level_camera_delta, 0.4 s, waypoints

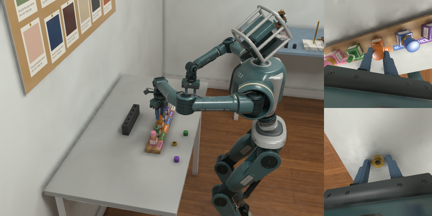R 179 1193 2005, 0 100 0, -98 0 22, 40. L -16 1105 1649, -1 100 0, 67 1 74, 26. Base. Camera 1208, 0 54 84, 100 0 0

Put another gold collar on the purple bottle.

R498501500500500500460 L500514500500500499475 B500500500
